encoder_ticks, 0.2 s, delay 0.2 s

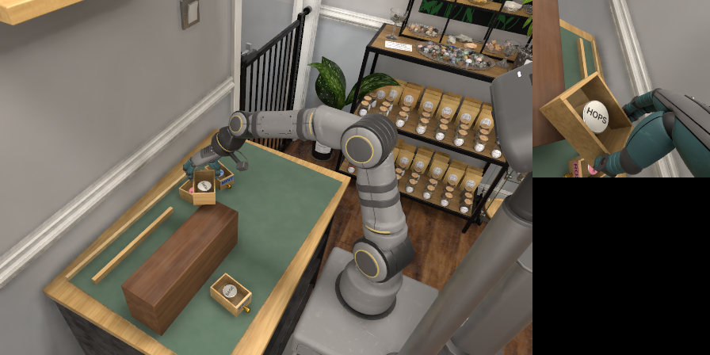R joints 27 18 17 98 24 33 -66, 558 -52 214, 11 -18 -98, 84 55 0, 52, tips 13 7 105, 18 72 105, 4 72 105. Torso joints 481. Base. Camera 98 594 939, 29 -68 -68, -89 -45 7
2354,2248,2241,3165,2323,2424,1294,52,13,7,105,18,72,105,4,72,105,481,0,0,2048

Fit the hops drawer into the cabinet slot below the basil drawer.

2346,2395,2303,2970,2313,2562,1139,38,15,32,100,17,55,103,4,63,104,481,0,0,2048
